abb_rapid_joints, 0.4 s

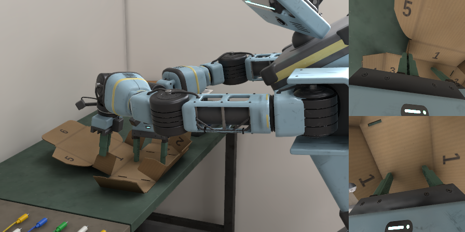R joints 115 13 -94 69 91 -74 -34, 597 -25 16, 0 17 -99, 100 -2 0, 79. L joints 116 9 -83 51 75 -85 41, 690 99 78, 16 1 -99, 0 -100 -1, 3. Torso joints 337. Base. Camera -55 1475 680, 34 -89 -30, -94 -35 -1
T_ROB_R: MoveAbsJ [114.6,12.9,-94.0,68.6,91.2,-74.0,-33.8], vmax, fine, tool0;
T_ROB_R: g_MoveTo 79.0;
T_ROB_L: MoveAbsJ [116.3,9.3,-83.0,51.1,75.4,-84.9,41.2], vmax, fine, tool0;
T_ROB_L: g_MoveTo 3.0;
Set_torso [336.8];
Set_base [0.0,0.0,0.0];

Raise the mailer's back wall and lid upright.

T_ROB_R: MoveAbsJ [113.6,12.5,-94.3,67.4,91.1,-73.4,-34.4], vmax, fine, tool0;
T_ROB_L: MoveAbsJ [113.8,17.6,-83.1,71.4,73.7,-86.5,52.3], vmax, fine, tool0;
T_ROB_L: g_MoveTo 4.1;
Set_base [-0.1,0.0,0.0];
